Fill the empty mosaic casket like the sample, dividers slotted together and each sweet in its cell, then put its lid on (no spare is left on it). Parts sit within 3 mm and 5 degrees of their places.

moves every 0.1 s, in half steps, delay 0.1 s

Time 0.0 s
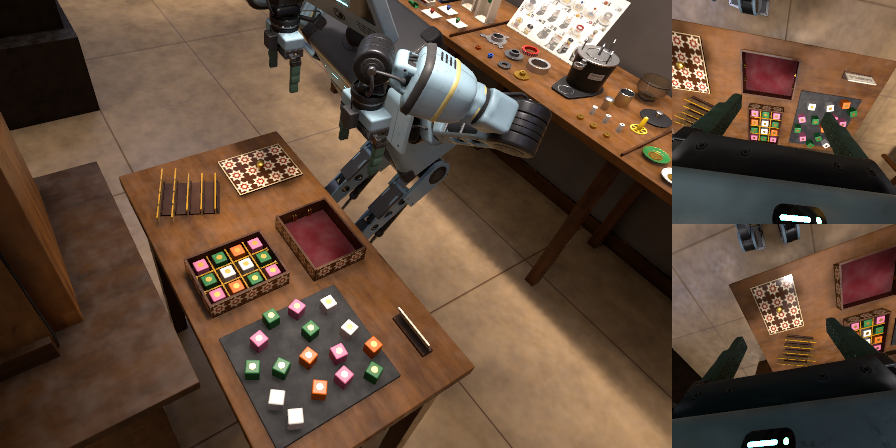C548 R483661517500600500550500413110e448627581 L529659446500600500550500414110e603627441

hold
B500501500
B500504501
B501509502
B501514503
B502518504
B502521505
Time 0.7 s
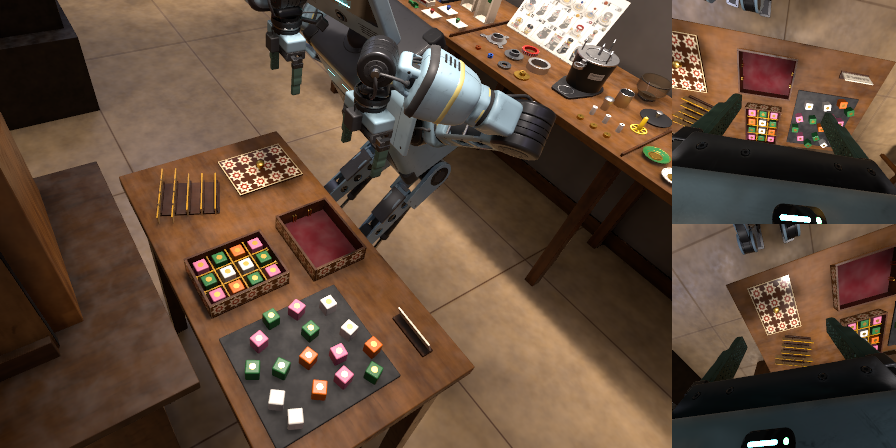C548 R485661512500600500551500414110e450627575 L532659442500600500551500414110e606627436

B502525505
B502528506
B503531507
B503533507
B503535507
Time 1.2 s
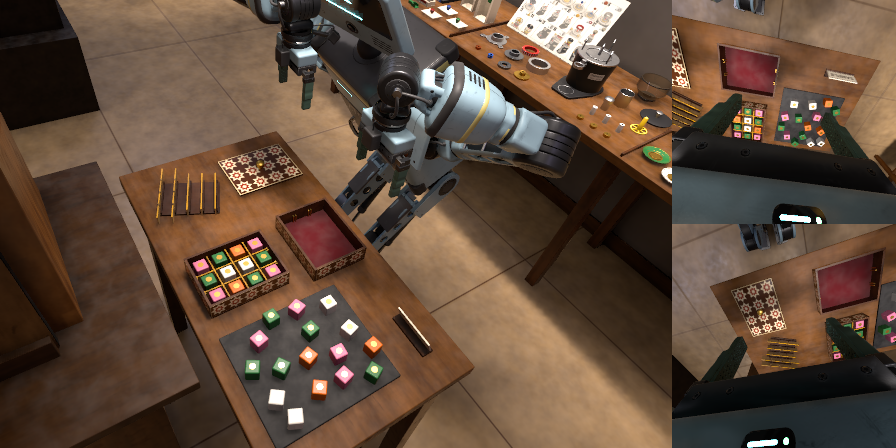C548 R493661497500600500553500415110e457627558 L541659428500600500553500415110e616627423

B503536508
B503537508
B503538508
B503537508
B503536508
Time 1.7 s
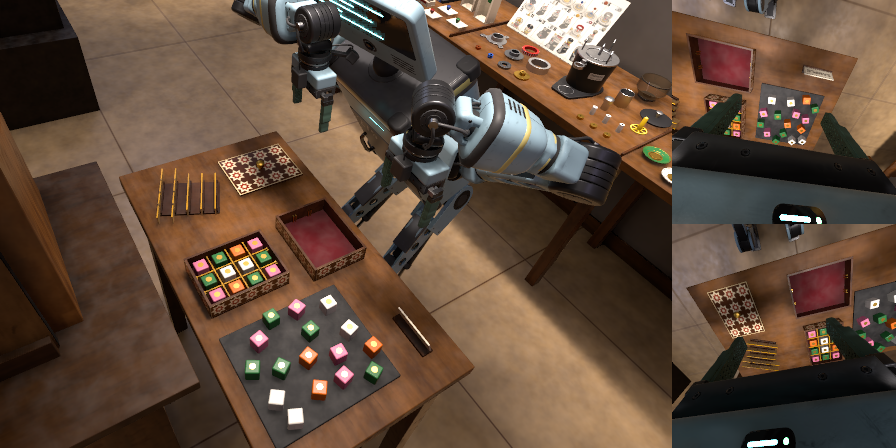C548 R504661477500600500555500417110e466627537 L554659409500600500555500417110e630627407

B503535508
B503533507
B503531506
B503528506
B502525506
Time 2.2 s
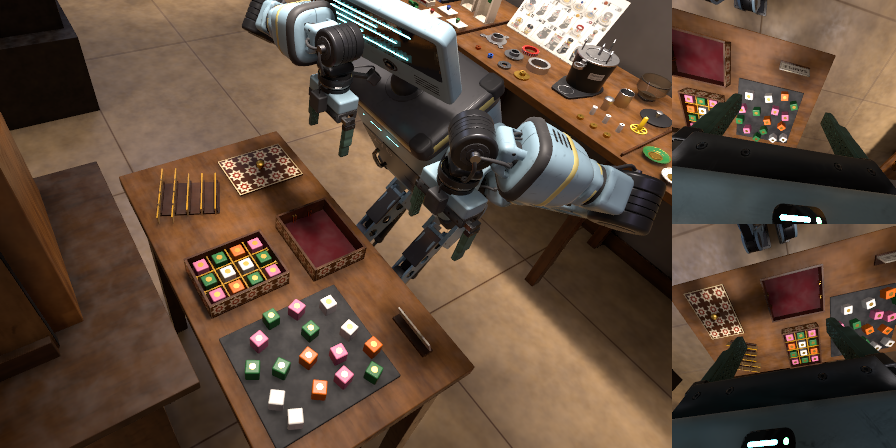C548 R515661457500600500558500418110e475627518 L568659391500600500558500418110e642627392

B502521505
B501518504
B501514503
B501509502
B501504501
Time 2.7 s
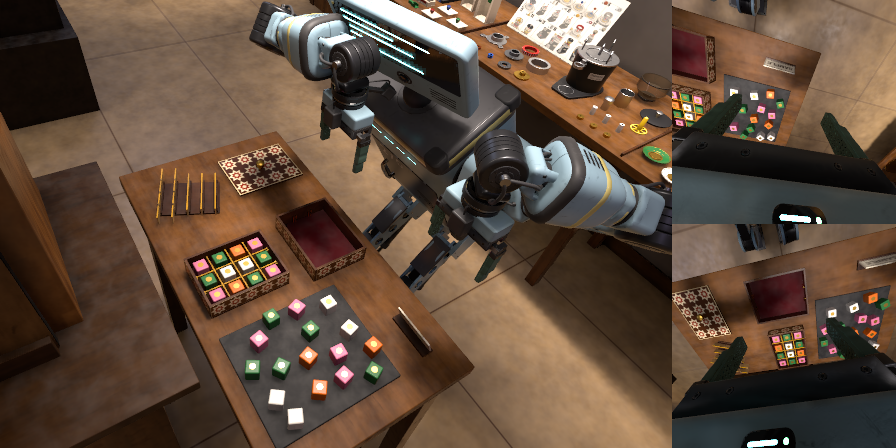C548 R521661448500600500559500419110e479627509 L574659383500600500559500419110e648627385

hold
hold
hold
hold
hold
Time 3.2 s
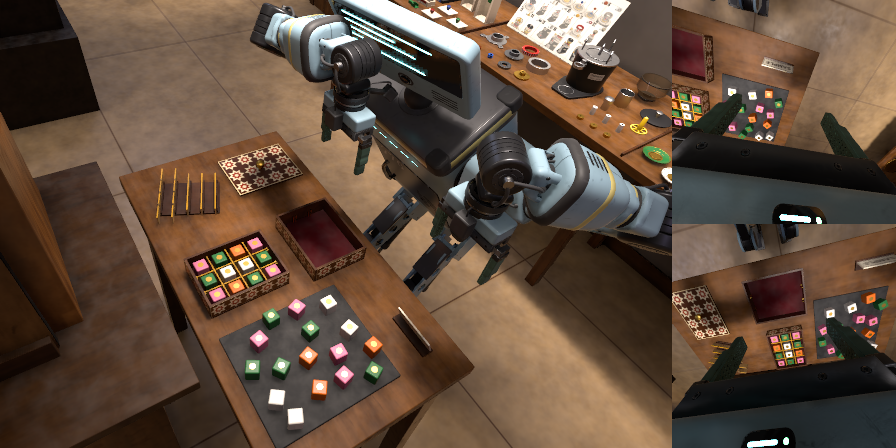C548 R521661448500600500559500419110e479627509 L574659383500600500559500419110e648627385

hold
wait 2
L502500497
L506502494500498500500
L508504491501494503500
L510506488501494503500e515508502
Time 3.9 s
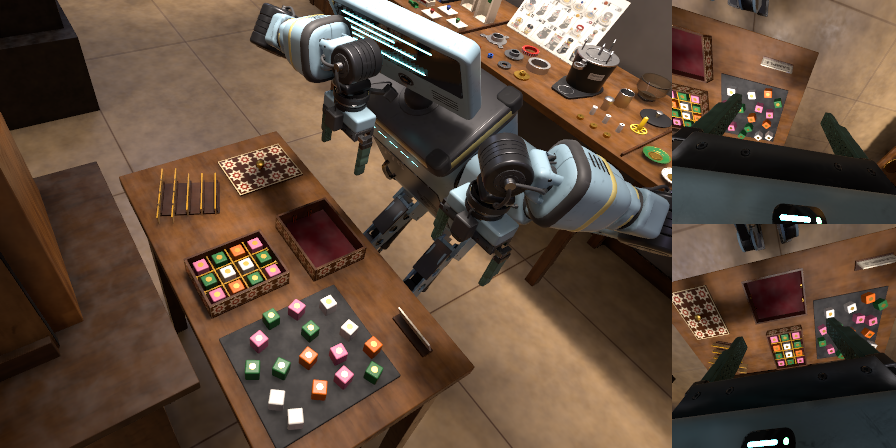C548 R521661448500600500559500419110e479627509 L575660382500600500560500420110e649628385

L515508484501494503500e518508505
L517510480502492504500e522516502
L520514477502490504500e523522501
L522516476502488504500e525524502
L523518475504488505500e526528500
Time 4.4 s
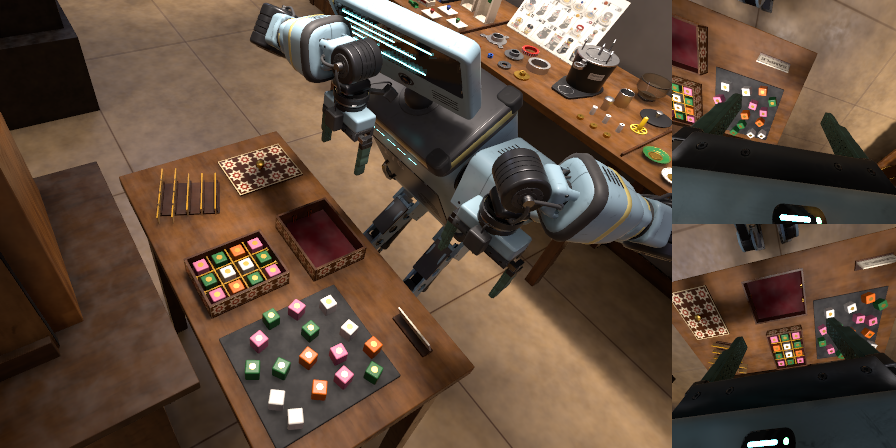C548 R521661448500600500559500419110e479627509 L580663377496600501566504425110e655633385

L523522475504488505500e527532498
L523528475504488505500e525536497
L521532475506490506500e525540497
L518536476506490506500e522544495
L515538476506490506500e519548493
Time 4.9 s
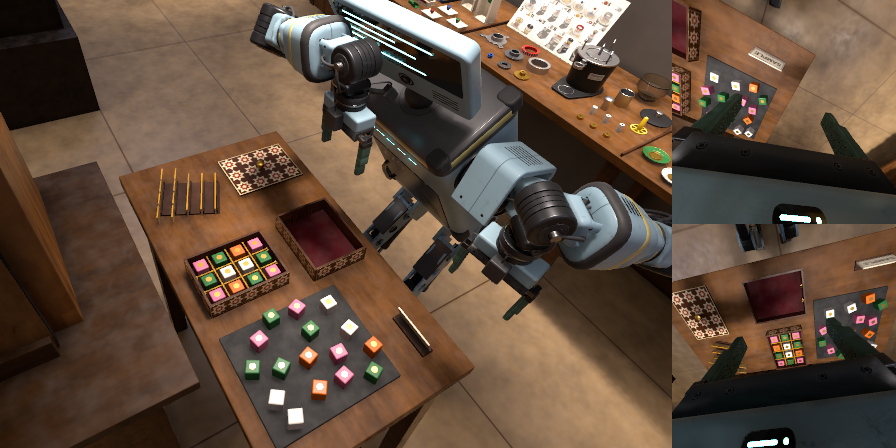C548 R521661448500600500559500419110e479627509 L586670370490599506573511433110e662644384

L511542479507492504500e513546491
L505546482507494504500
L497548486507496504500e506550487
L493548488507498504500e498550485
L487548491508500503500e490546482
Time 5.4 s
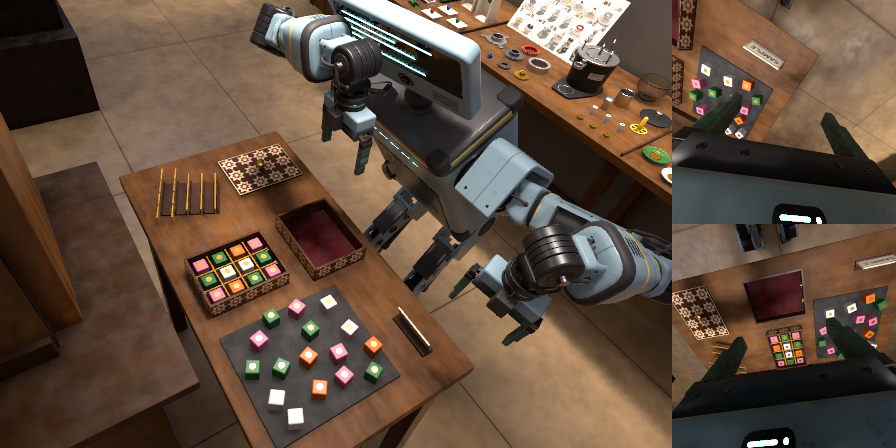C548 R521661448500600500559500419110e479627509 L587682365485598512577519438110e664657381

L481548497506502502500e482544479
L475546498504504500500e481544478
L470542502503506499500e477540476
L466540505503508499500e472534477
L462536507500508500500e469528478
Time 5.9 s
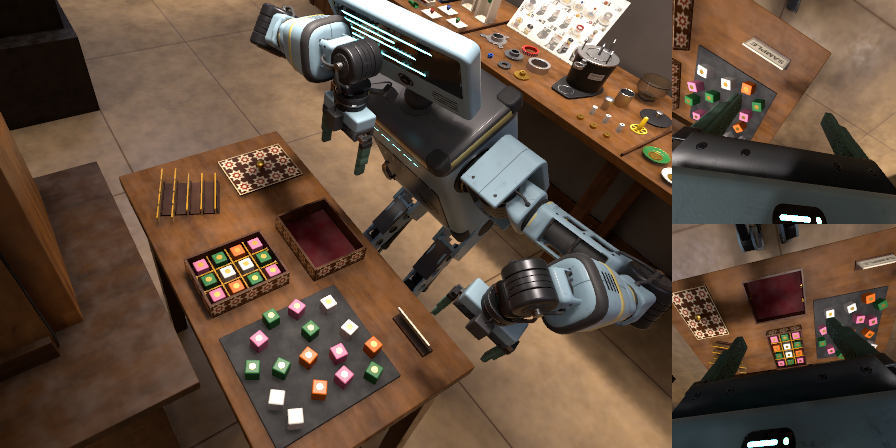C548 R521661448500600500559500419110e479627509 L581695365485597517574523437110e658668375

L461534508498510499500e465526477
Re500500500 L461530508498510496500e462516478
L461526508496510495500e462510478
L456520510493512496500e456504476
L460518510493512496500e458500480
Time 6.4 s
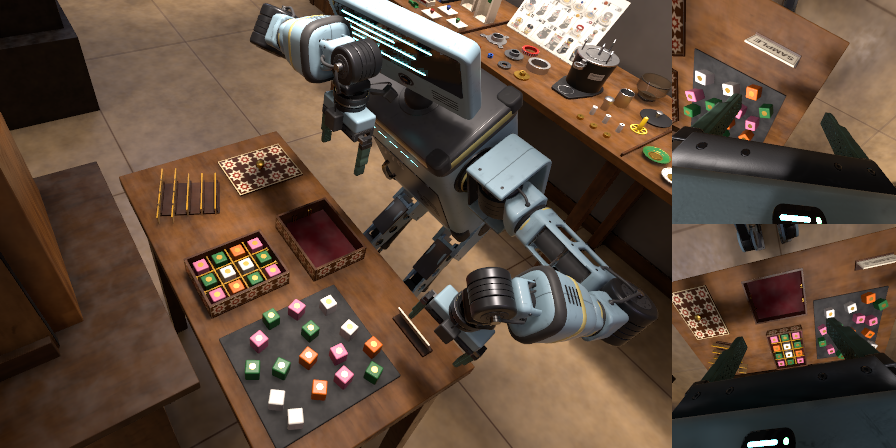C548 R521661448500600500559500419110e479627509 L570703367489598516568519429110e647673369

L469516508493510496500e465496485
L471512508492510495500e466494486
L472508506491510496500e468488487
L475508505491508496500e473488490
L481506504492508495500e475490491
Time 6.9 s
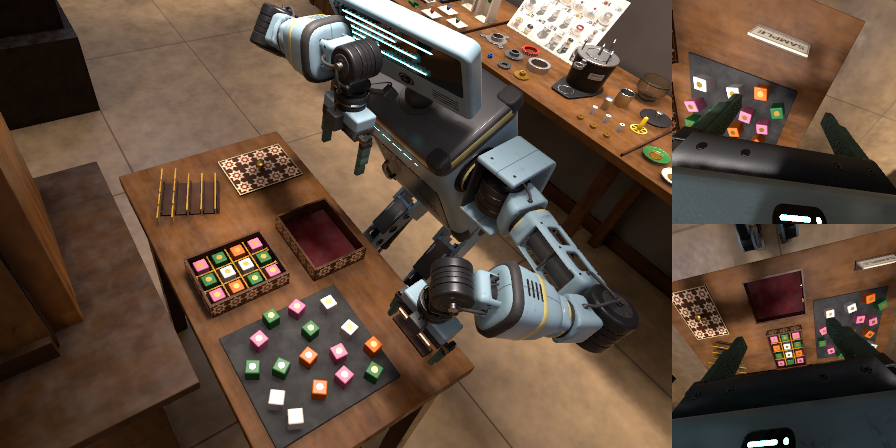C548 R521661448500600500559500419110e479627509 L561707369495600508561510421110e639671366

L483504504492506495500e477490492
L485502502492504497500e478486493
L488502500492504497500e482488495
L491502499495504497500e489492495
L494500501497504498500e488494497
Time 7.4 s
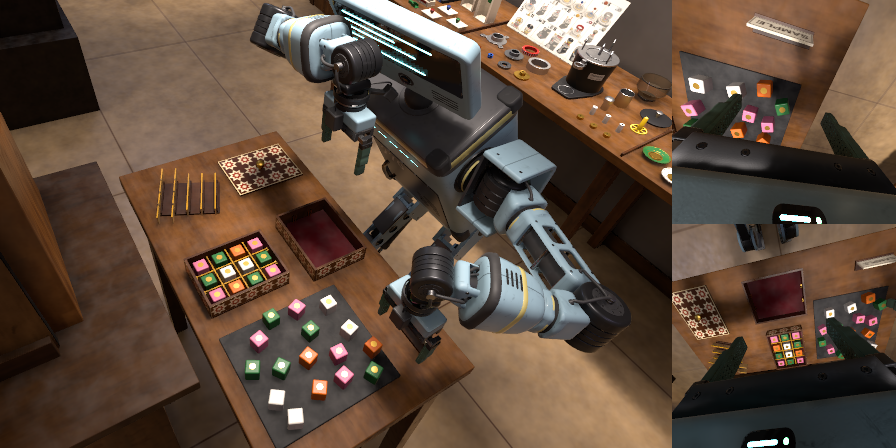C548 R521661448500600500559500419110e479627509 L557708370499600502557502418110e633668364

L496500500e492496497
L497500501498500499500e496498500
Le498498499
L500500500
hold
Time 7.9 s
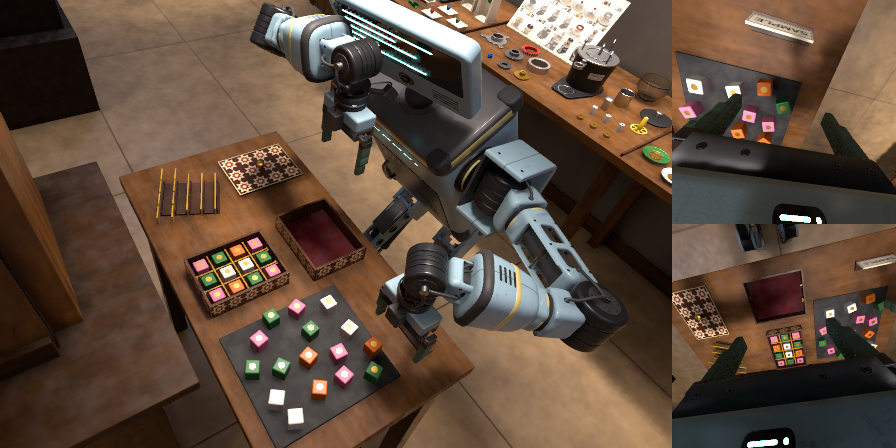C548 R521661448500600500559500419110e479627509 L556708370500600500557500418110e632667364

hold
R482510505500494500460
R460522510500488500460
R437534517500484500460
R420542520500478500460
R413548525500474500460
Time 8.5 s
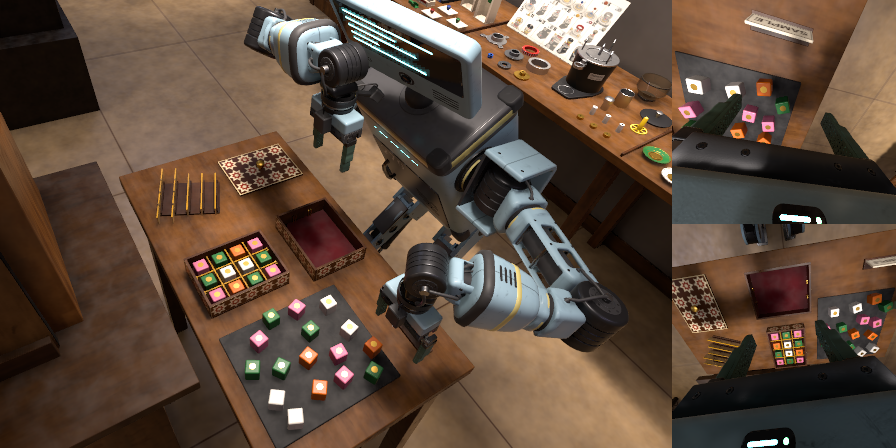C548 R511667451500600500566500425068e471634515 L556708370500600500557500418110e632667364

R410550526500474500461
R411550524500476500500e467530555
R411550524502476501500e474520559
R411548524499474502500e477526551
R409548523499474502500
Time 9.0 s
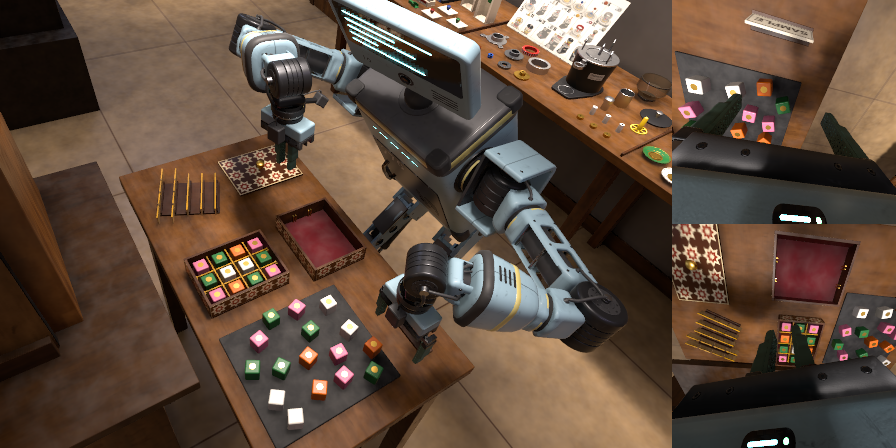C548 R486680458500600500582500443021e462644529 L556708370500600500557500418110e632667364

R409550523500474500500
R411550524500474500500
R411550524499474502500
R411548524501474503500
R411550524502474501500
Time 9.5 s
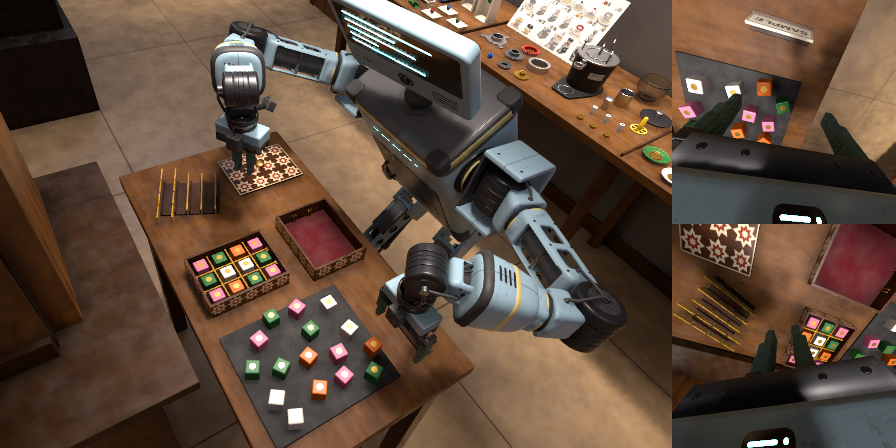C548 R462694464500600500594500465021e457656540 L556708370500600500557500418110e632668364

R409550523500476500500e494524525
R409550523499476502500
R411548524499474502500
R411550524500474500500
R411550524500474500500
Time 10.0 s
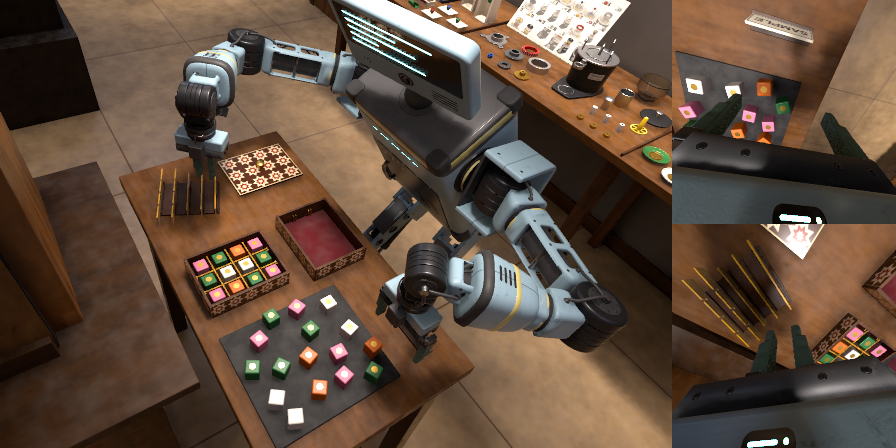C548 R437708471501600500599499489021e455664545 L556708370500600500557500418110e632668364

R411550524501474503500
R411548524501474503500
R415546522499474502500
R424544518499478502500
R444532514499484502500
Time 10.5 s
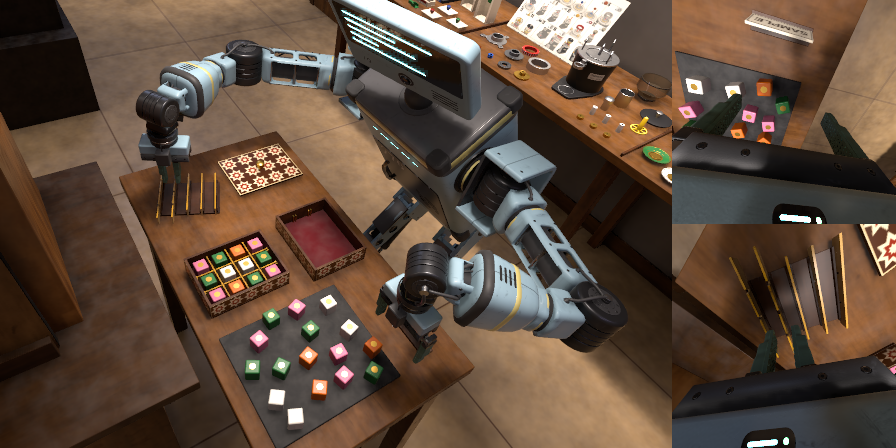C548 R413721478500600500599500513021e455670541 L556708370500600500557500418110e632668364

R465518506499490502500
R485506502499494502500
hold
R500500500
hold
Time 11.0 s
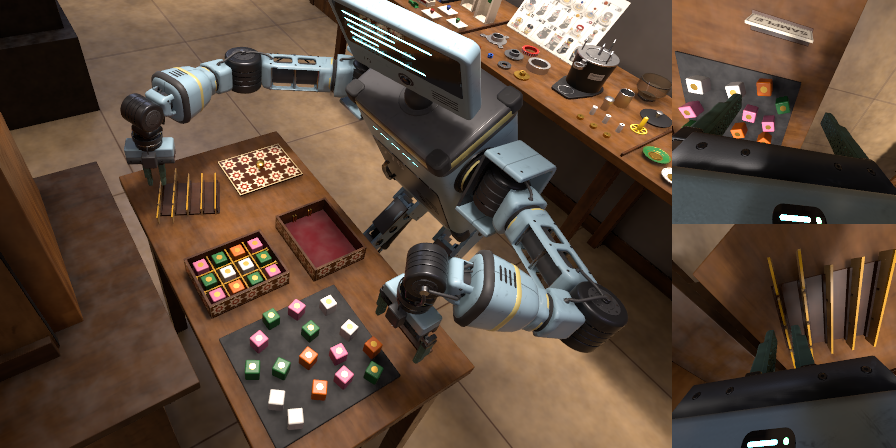C548 R406725479500600499598500520021e455672539 L556708370500600500557500418110e632668364

hold
hold
R501514503503502499500
R500528504
R501538503501502498500
R501538503
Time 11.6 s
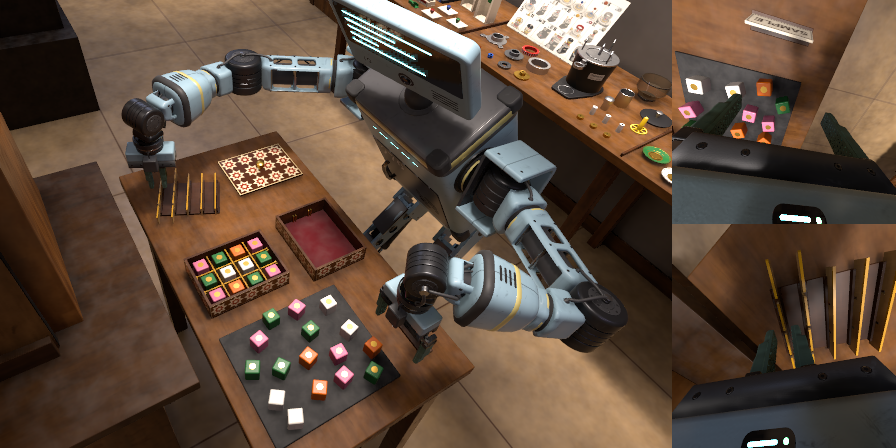C548 R406730480500600501598499518021e455674539 L556708370500600500557500418110e632668364

R501532503
R500522500
hold
hold
R500500500500500500479
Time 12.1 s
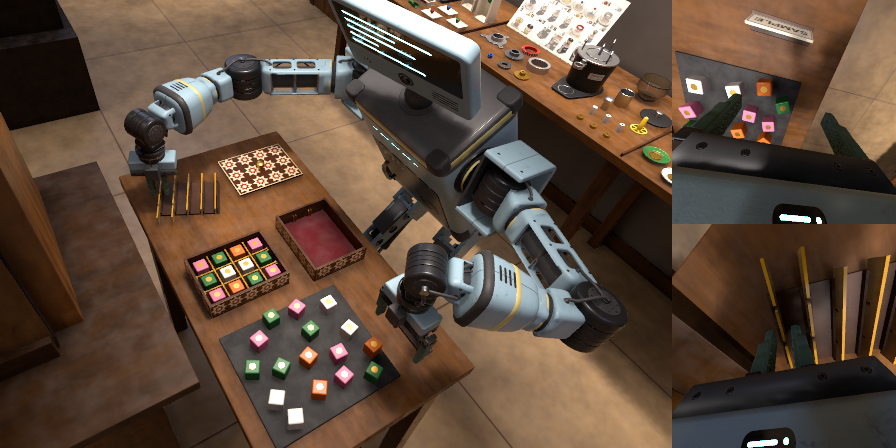C548 R407735480501600501598499518021e455677539 L556708370500600500557500418110e632668364

hold
hold
hold
hold
hold
R500480500
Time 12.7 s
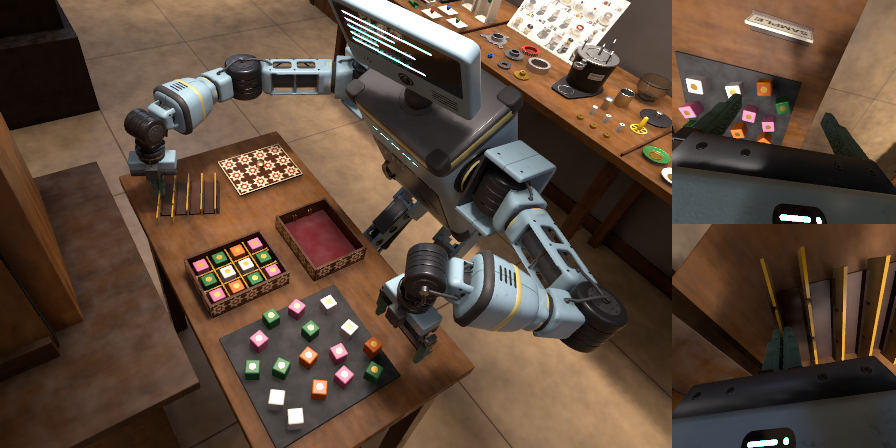C548 R407736480501600501598499518002e455677539 L556708370500600500557500418110e632668364

R500458500
R506434499
R518424497e499460509
R549440491500496500500e498466522
R581468485498490499500
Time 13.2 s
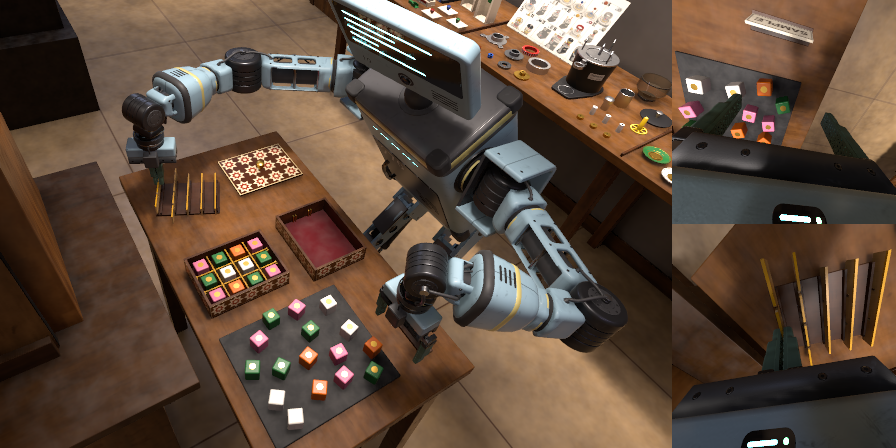C548 R409721479500600500598500518002e455669542 L556707370500600500557500418110e632667364

R597490482499488497500
R601498479499488497500
R603504480498490499500
R603502480498490499500e501500517
R603502480497488498500e500496500
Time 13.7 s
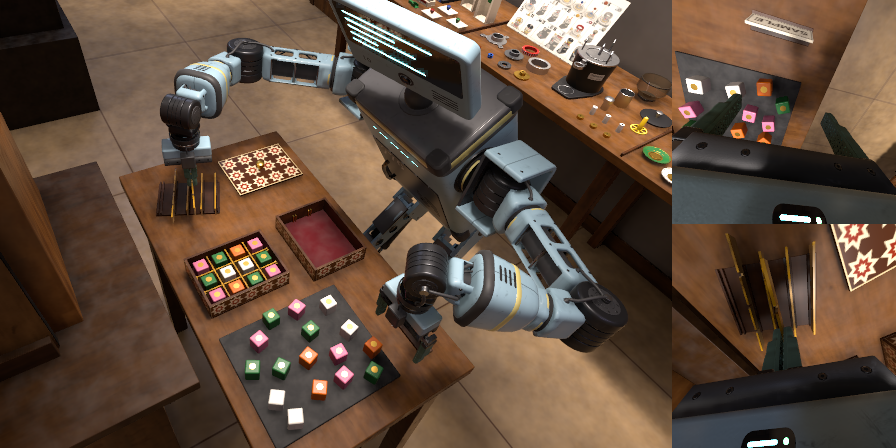C548 R439719474500600499596500530002e455669549 L556708370500600500557500418110e632668364

R602502478498488496500e500500493
R602502478499490497500e499502490
R603502480498490499500e500502478
R603500480498488499500e500502474
R601502479498488499500e501500469
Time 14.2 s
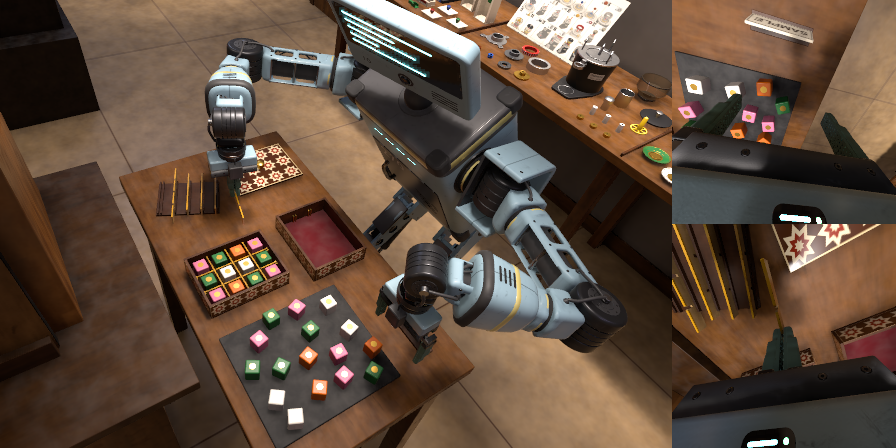C548 R464719469501600498592500539002e455669545 L556708370500600500557500418110e632668364

R601502479498490499500e503500459
R601502479499490497500e504498453
R603502480499488497500e507498445
R603502480498488499500e508496443
R600502481498490499500
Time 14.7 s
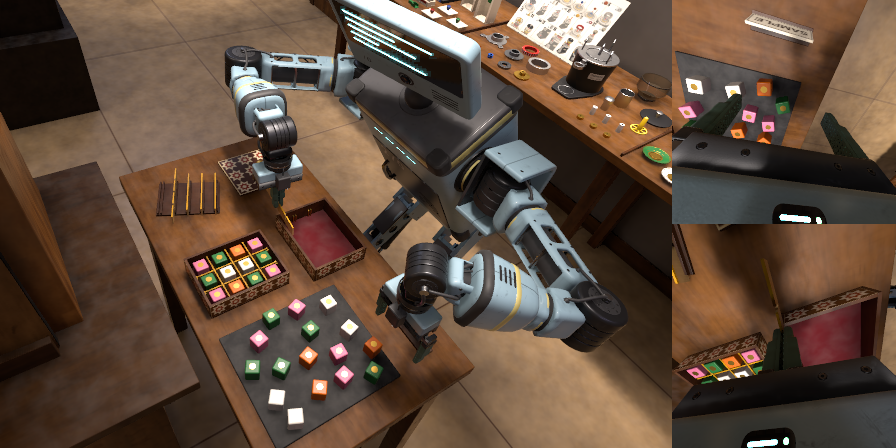C548 R492719463502600497588500548002e456669531 L556708370500600500557500418110e632667364

R598500480498490499500
R593500481498490499500
R581502485498492499500
R557502489498494499500
R535500494498496499500
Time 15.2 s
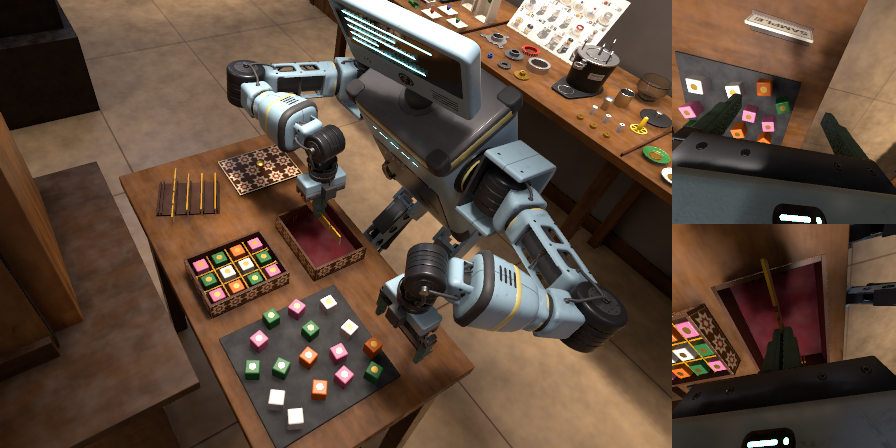C548 R517720458503600496583500556002e461668514 L556708370500600500557500418110e632667364

R515500498
hold
hold
R498500499
hold
hold
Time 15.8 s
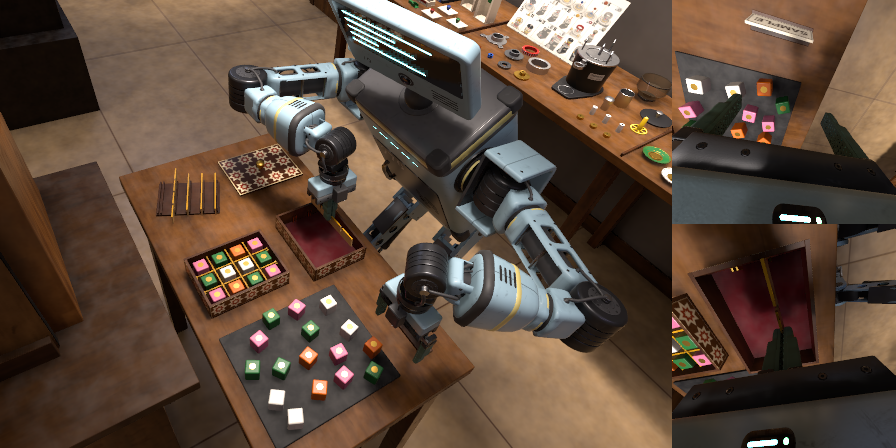C548 R520720458503600495582500557002e462669513 L556708370500600500557500418110e632667364

hold
R498516499
R496532500503502499500
R494528501
R495516504
R498514503
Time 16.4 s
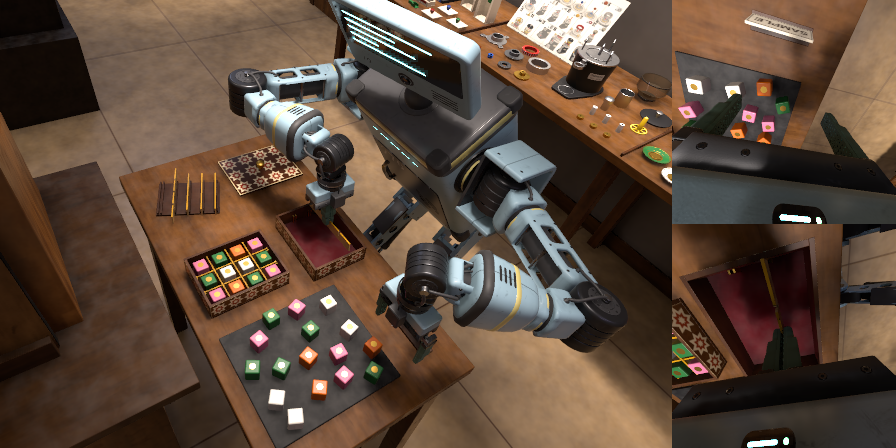C548 R519725458503600496583499556002e462672513 L556708370500600500557500418110e632667364

R501518503502500501500
R502524501507500504500e508500484
R501526498507500507500
R499524497504500505500
R500522500502500501500
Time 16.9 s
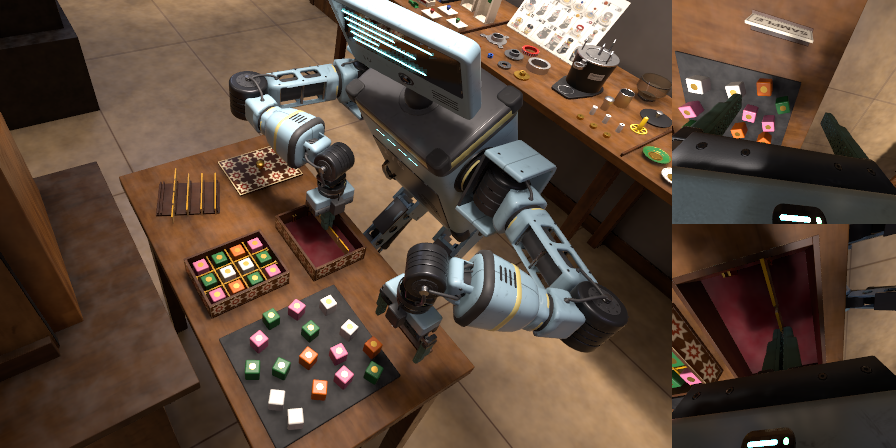C548 R519730458500600500583500556002e463673510 L556708370500600500557500418110e632667364

R500520500
R500518500
R500514500
R500510500
R500506500
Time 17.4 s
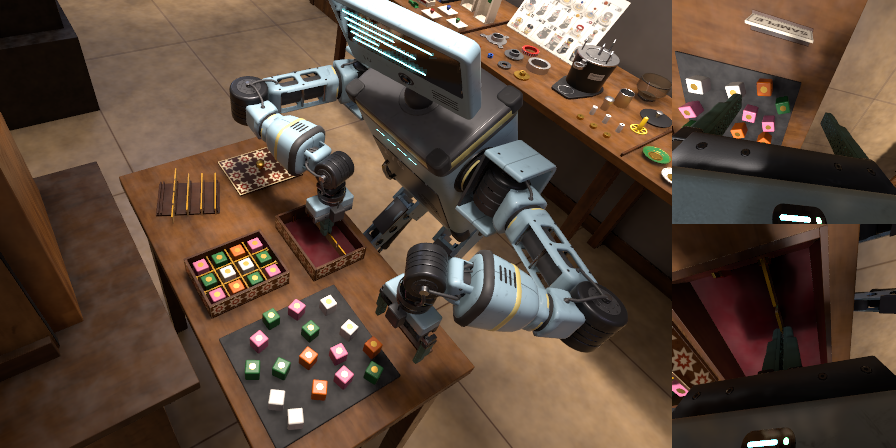C548 R519735458500600500583500556002e463676510 L556708370500600500557500418110e632667364

hold
hold
R500502500502500501519
hold
hold
hold
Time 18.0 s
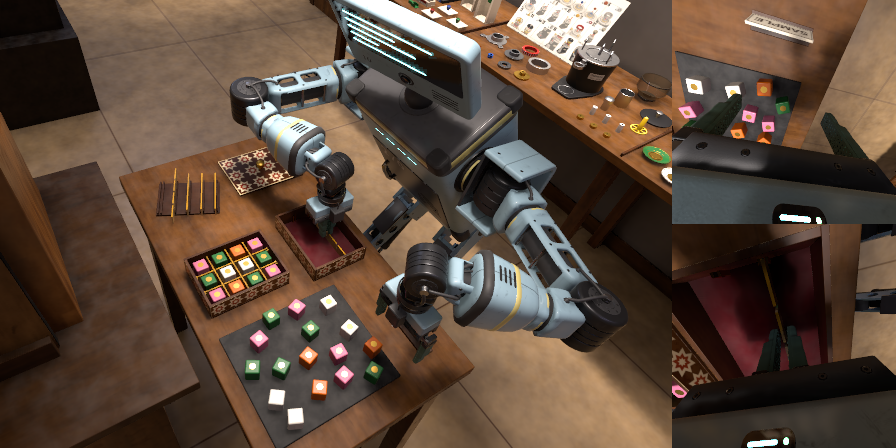C548 R519736458500600501583500556021e463676510 L556708370500600500557500418110e632667364

R500488500
R500466500
R486448503500502500500
R461442508500504500500
R433454516500508500500
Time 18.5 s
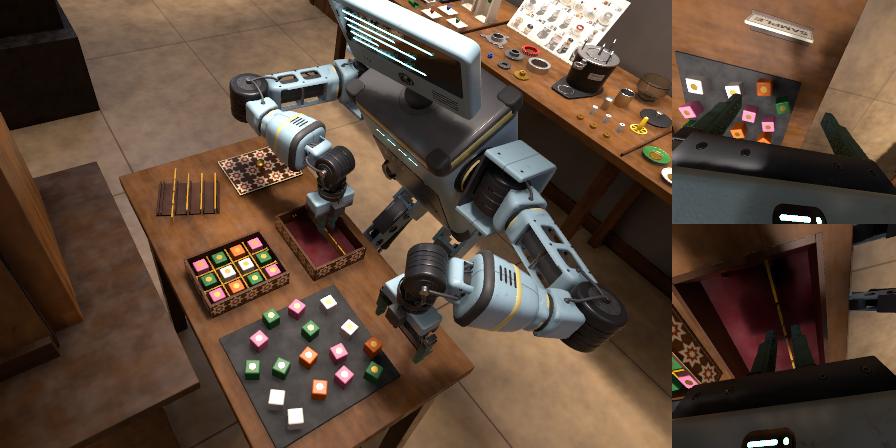C548 R517728458500600501584500555021e462671513 L556708370500600500557500418110e632667364

R408480522500510500500
R395498523500512500500e474496581
R392502524500512500500e480498580
R394502525500512500500e486500574
R394502525500512500500
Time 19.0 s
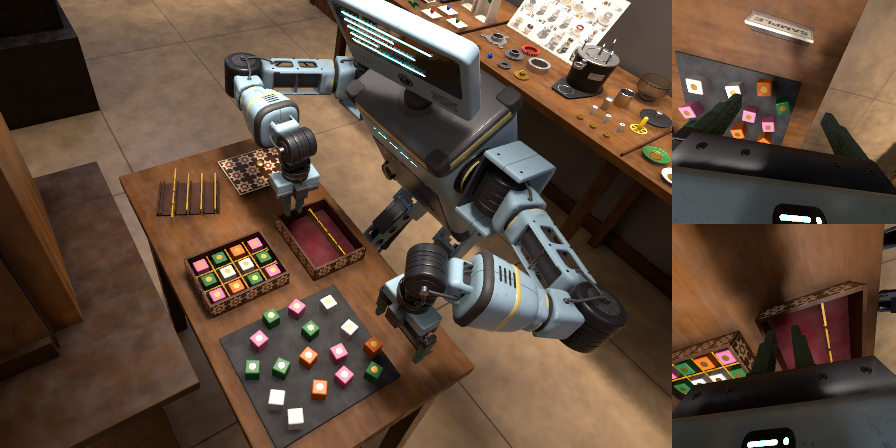C548 R488723465500600501589499545021e456670534 L556707370500600500557500418110e632667364

R391504525500512500500
R392502524500512500500
R394502525502512501500
R394502525502512501500
R392502524500512500500e501496529
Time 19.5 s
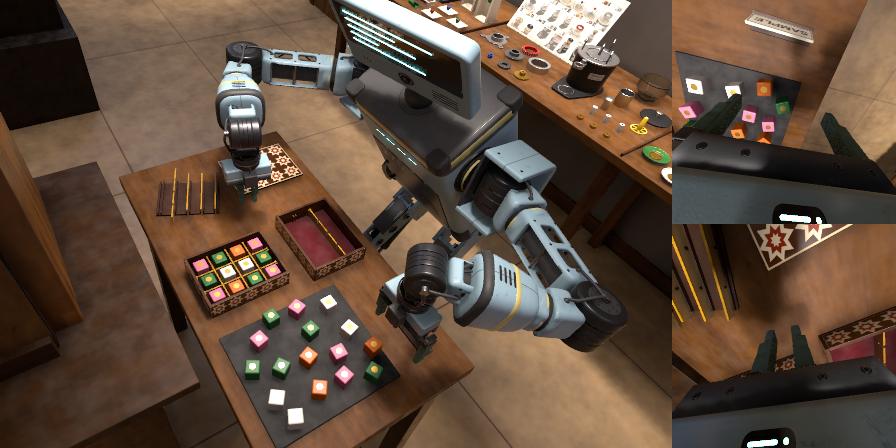C548 R461724471501600501593499536021e455671548 L556708370500600500557500418110e632667364

R392502524499512502500
R394502525499512502500
R394502525500512500500
R395502523502512501500
R401502522501512503500
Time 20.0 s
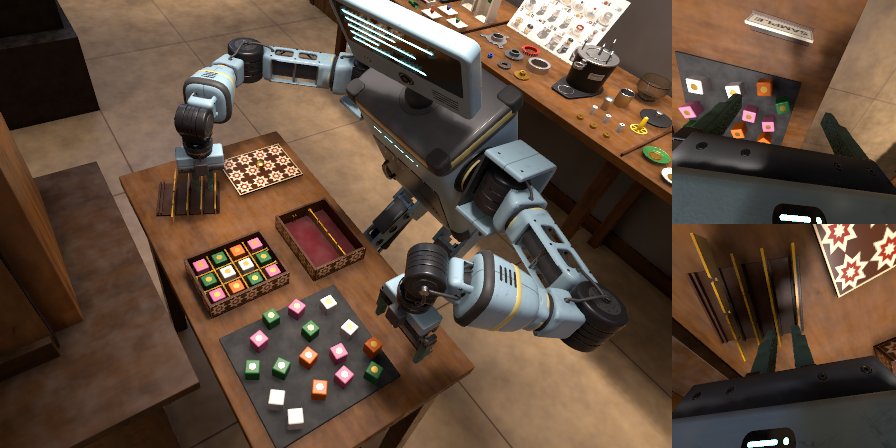C548 R432725478502600501597498525021e455672550 L556708370500600500557500418110e632667364

R420502518499510502500
R445500512499506502500
R469500504
R487500501502502501500
R498500499
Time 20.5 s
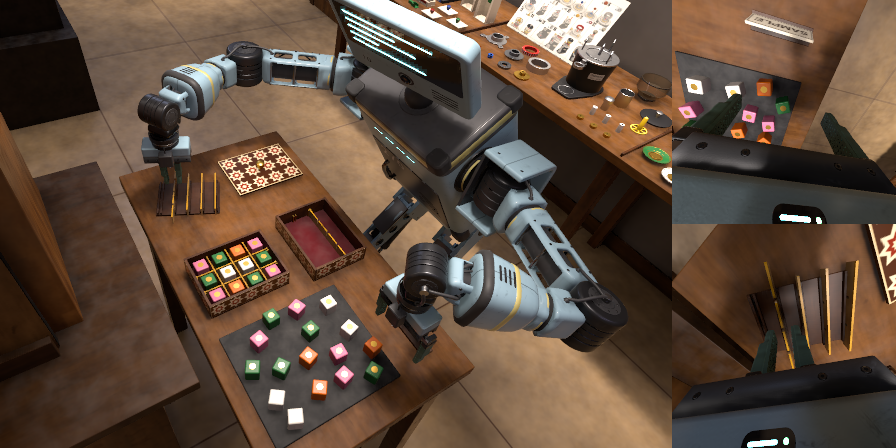C548 R415725482501600501598499518021e455672547 L556708370500600500557500418110e632667364

hold
hold
hold
R500514500e501498503
R500528500
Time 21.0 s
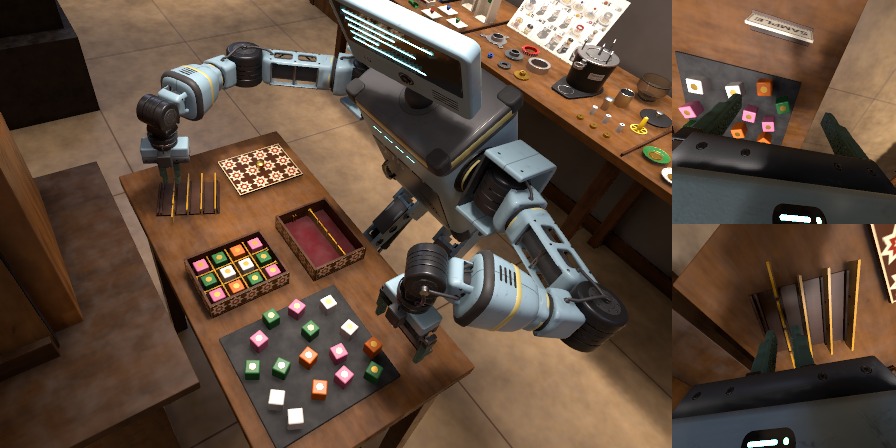C548 R415726482501600501598499518021e455672547 L556708370500600500557500418110e632667364

R500538500
R500540500
R500532500
R500522500499500502500
R500510500
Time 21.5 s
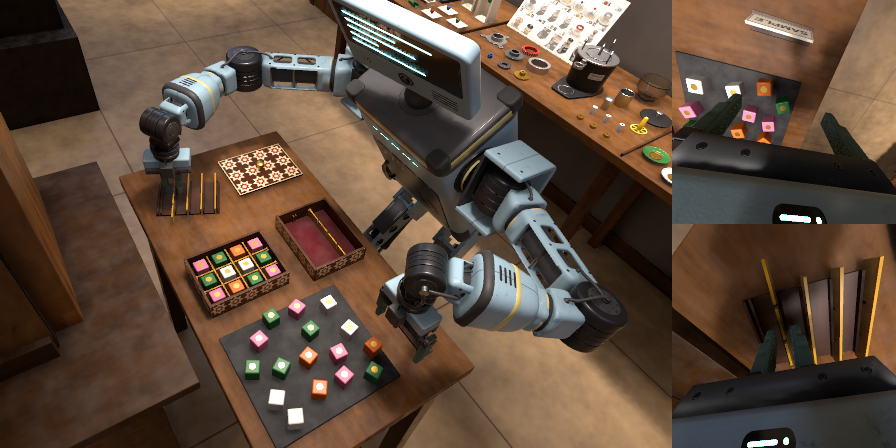C548 R415735482500600501598499518021e455676547 L556708370500600500557500418110e632667364

hold
hold
R500500500500500500479
hold
hold
hold
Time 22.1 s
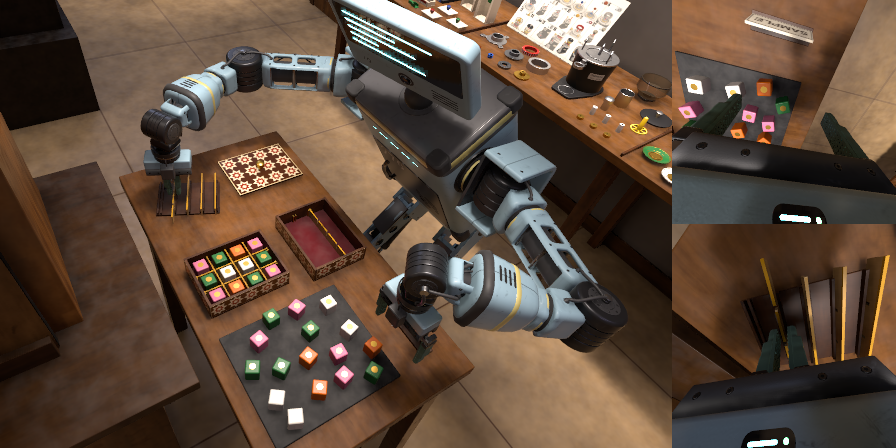C548 R415735482500600501598500518002e455676547 L556708370500600500557500418110e632667364

hold
hold
R500480500
R503458499
R512434496
R527422491498498499500
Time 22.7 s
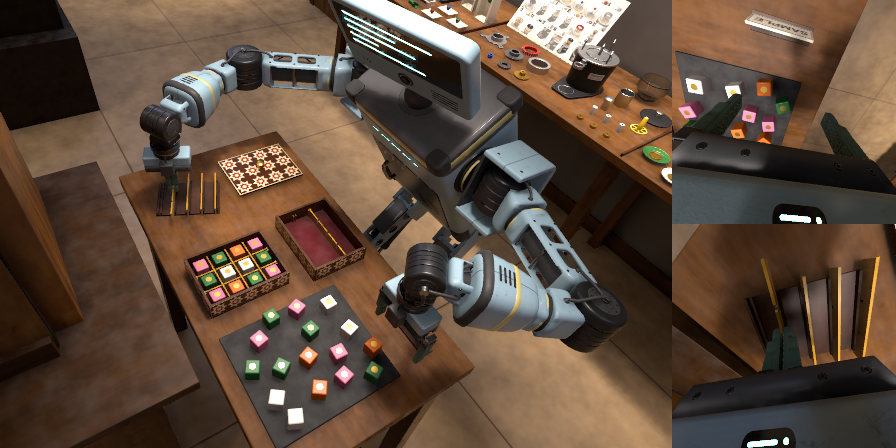C548 R417727482500600501598500518002e455673548 L556708370500600500557500418110e632667364

R557444482498492499500e501472513
R587478472499488497500e500484507
R600496467499486497500e501494503
R603500466498486499500
R603502466498488499500
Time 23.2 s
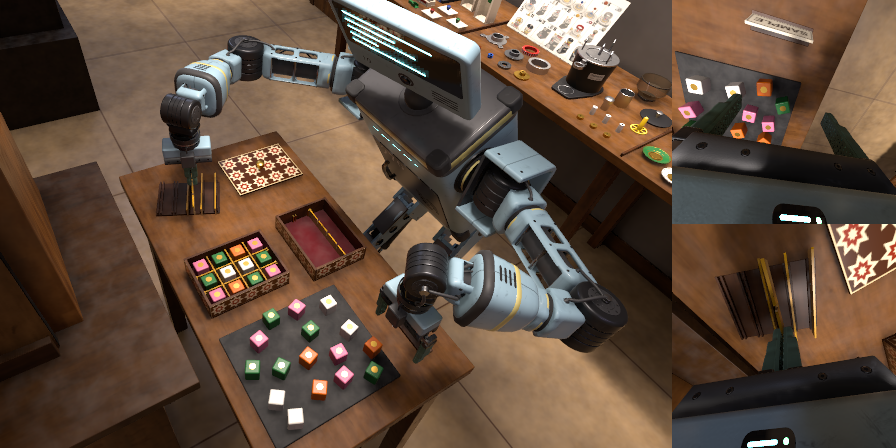C548 R436719475501600500596499527002e455668549 L556707370500600500557500418110e632667364

R604504467498488499500
R604502467497488498500
R603502466498488496500e501496469
R603500466499486497500
R603500466498486499500
